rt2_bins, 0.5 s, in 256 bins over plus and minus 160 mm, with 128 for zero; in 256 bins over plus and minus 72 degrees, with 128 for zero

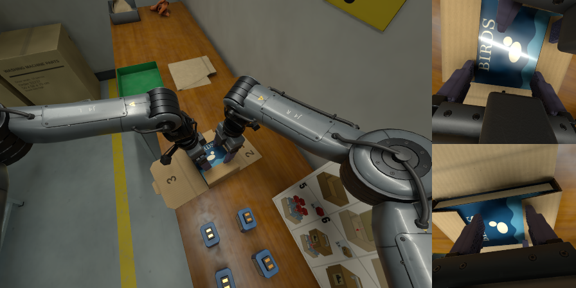R 565 41 932, -11 22 -97, -77 -64 -6, 66. L 533 116 934, 15 -19 -97, -76 -65 1, 93. Base. Head 9 57. Camera 230 11 1497, 54 8 -84, 15 -99 0

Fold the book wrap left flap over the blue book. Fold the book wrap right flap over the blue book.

0 128 128 128 128 128 128 77 125 126 120 129 126 128 3 128 128 128 128 128
